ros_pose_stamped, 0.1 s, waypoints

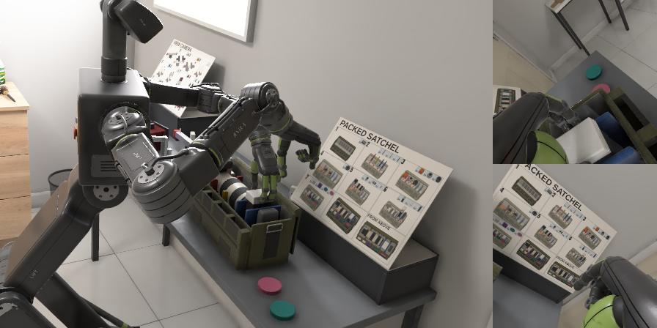R 421 -350 364, 17 3 -98, 97 17 17, 41, tips 15 8 124, 15 85 126, 6 44 74, -10 41 66, -22 39 59. L 424 -127 185, -1 0 -100, -19 98 0, 40, tips 15 -19 124, 24 -75 126, 6 -75 125, -10 -41 57, -22 -41 52. Base. Camera -72 -1357 814, 31 87 -38, 95 -29 12
right_pose: {position: {x: 0.4210, y: -0.3502, z: 0.3637}, orientation: {x: 0.641, y: 0.762, z: 0.067, w: 0.056}}
right_gripper: {position: 0.0415}
right_thumb: {thumb_x: 0.0149, thumb_y: 0.0080, thumb_z: 0.1245}
right_index: {index_x: 0.0151, index_y: 0.0852, index_z: 0.1256}
right_middle: {middle_x: 0.0063, middle_y: 0.0436, middle_z: 0.0742}
right_ring: {ring_x: -0.0103, ring_y: 0.0406, ring_z: 0.0655}
right_little: {little_x: -0.0216, little_y: 0.0393, little_z: 0.0591}
left_pose: {position: {x: 0.4242, y: -0.1274, z: 0.1849}, orientation: {x: 0.097, y: -0.995, z: 0.000, w: 0.007}}
left_gripper: {position: 0.0403}
left_thumb: {thumb_x: 0.0153, thumb_y: -0.0193, thumb_z: 0.1243}
left_index: {index_x: 0.0237, index_y: -0.0746, index_z: 0.1255}
left_middle: {middle_x: 0.0060, middle_y: -0.0746, middle_z: 0.1250}
left_ring: {ring_x: -0.0096, ring_y: -0.0412, ring_z: 0.0571}
left_little: {little_x: -0.0217, little_y: -0.0411, little_z: 0.0518}
base: {forward: 0.0000, left: 0.0000, turn_left: 0.000}

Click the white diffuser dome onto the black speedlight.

right_pose: {position: {x: 0.4211, y: -0.3510, z: 0.3635}, orientation: {x: 0.641, y: 0.762, z: 0.067, w: 0.057}}
right_gripper: {position: 0.0423}
right_thumb: {thumb_x: 0.0148, thumb_y: 0.0081, thumb_z: 0.1245}
right_index: {index_x: 0.0152, index_y: 0.0855, index_z: 0.1256}
right_middle: {middle_x: 0.0063, middle_y: 0.0437, middle_z: 0.0743}
right_ring: {ring_x: -0.0103, ring_y: 0.0406, ring_z: 0.0654}
right_little: {little_x: -0.0211, little_y: 0.0392, little_z: 0.0581}
left_pose: {position: {x: 0.4240, y: -0.1272, z: 0.1844}, orientation: {x: 0.096, y: -0.995, z: 0.002, w: 0.006}}
left_gripper: {position: 0.0254}
left_thumb: {thumb_x: 0.0163, thumb_y: -0.0294, thumb_z: 0.1222}
left_index: {index_x: 0.0227, index_y: -0.0696, index_z: 0.1245}
left_middle: {middle_x: 0.0060, middle_y: -0.0697, middle_z: 0.1240}
left_ring: {ring_x: -0.0106, ring_y: -0.0422, ring_z: 0.0562}
left_little: {little_x: -0.0217, little_y: -0.0420, little_z: 0.0509}
base: {forward: 0.0001, left: -0.0006, turn_left: -0.001}
